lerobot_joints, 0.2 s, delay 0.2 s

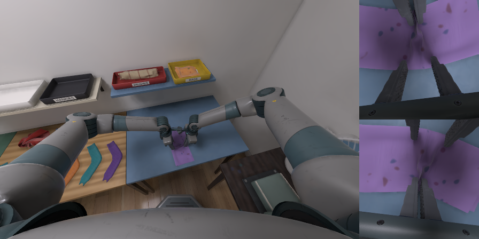R joints 75 18 -123 92 75 -44 -19, 524 -44 18, -3 17 -98, 98 18 0, 6. L joints 60 26 -100 97 60 -63 -4, 516 50 29, 2 -17 -98, -99 -13 0, 48. Torso joints 869. Base. Head 0 52. Camera 132 0 807, 62 0 -79, 0 -100 0
{"right_j1.pos": 75.3, "right_j2.pos": 18.5, "right_j3.pos": -123.1, "right_j4.pos": 91.8, "right_j5.pos": 75.0, "right_j6.pos": -44.3, "right_j7.pos": -19.2, "right_grip.pos": 5, "left_j1.pos": 60.4, "left_j2.pos": 26.0, "left_j3.pos": -99.5, "left_j4.pos": 97.3, "left_j5.pos": 59.9, "left_j6.pos": -62.7, "left_j7.pos": -4.2, "left_grip.pos": 38, "t1.pos": 868.6, "forward.pos": 0.0, "left.pos": 0.0, "turn_left.pos": 0.0, "pan.pos": -0.1, "tilt.pos": 51.7}

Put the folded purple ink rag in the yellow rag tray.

{"right_j1.pos": 75.2, "right_j2.pos": 18.4, "right_j3.pos": -123.2, "right_j4.pos": 91.6, "right_j5.pos": 75.2, "right_j6.pos": -44.3, "right_j7.pos": -19.4, "right_grip.pos": 5, "left_j1.pos": 60.0, "left_j2.pos": 25.7, "left_j3.pos": -99.6, "left_j4.pos": 96.4, "left_j5.pos": 59.8, "left_j6.pos": -62.2, "left_j7.pos": -4.6, "left_grip.pos": 38, "t1.pos": 868.4, "forward.pos": 0.1, "left.pos": 0.0, "turn_left.pos": 0.0, "pan.pos": -0.1, "tilt.pos": 51.6}
